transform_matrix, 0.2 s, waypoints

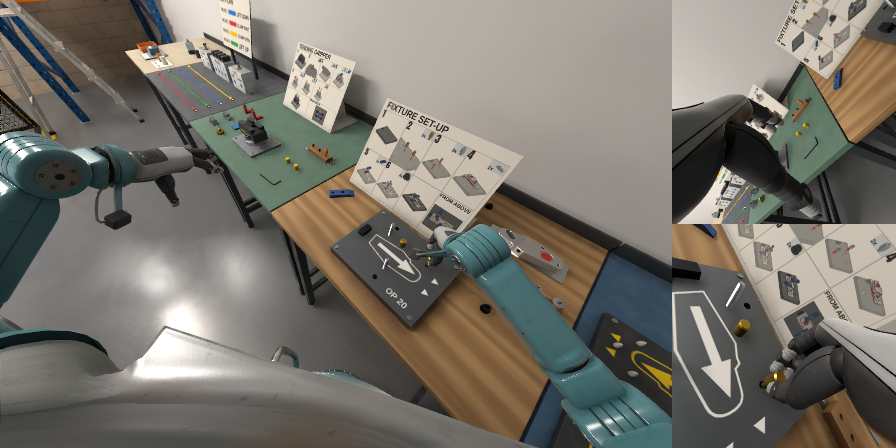R 459 -145 67, -2 -1 -100, 100 -7 -2, 10, tips 15 33 124, 24 58 125, 7 58 125. L 398 418 242, 37 18 -91, -85 46 -25, 96, tips 15 12 123, 21 -106 124, 4 -106 125. Base. Camera 112 20 576, 60 16 -78, 26 -97 0
right matrix: 0.071 0.997 -0.017 0.459 0.997 -0.071 -0.007 -0.145 -0.008 -0.016 -1.000 0.067; gripper: 0.010; thumb: 0.015 0.033 0.124; index: 0.024 0.058 0.125; middle: 0.007 0.058 0.125
left matrix: -0.370 -0.854 0.365 0.398 -0.871 0.456 0.183 0.418 -0.323 -0.250 -0.913 0.242; gripper: 0.096; thumb: 0.015 0.012 0.123; index: 0.021 -0.106 0.124; middle: 0.004 -0.106 0.125
base: 0.000 0.000 0.000

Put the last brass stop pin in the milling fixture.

right matrix: 0.071 0.997 -0.014 0.460 0.997 -0.072 -0.015 -0.145 -0.016 -0.013 -1.000 0.066; gripper: 0.000; thumb: 0.016 0.046 0.120; index: 0.022 0.051 0.123; middle: 0.006 0.052 0.123
left matrix: -0.370 -0.854 0.365 0.399 -0.871 0.456 0.183 0.418 -0.323 -0.250 -0.913 0.242
